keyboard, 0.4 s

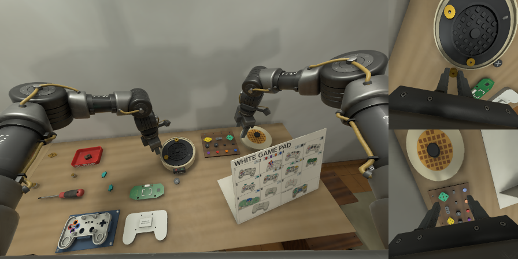R 225 569 483, 0 100 0, 12 0 -99, 64. L -193 603 392, 0 100 0, 47 0 -88, 19. Base. Camera 703, -1 76 65, 100 2 0

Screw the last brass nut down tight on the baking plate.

L> d102 f1 s3 q31 x19
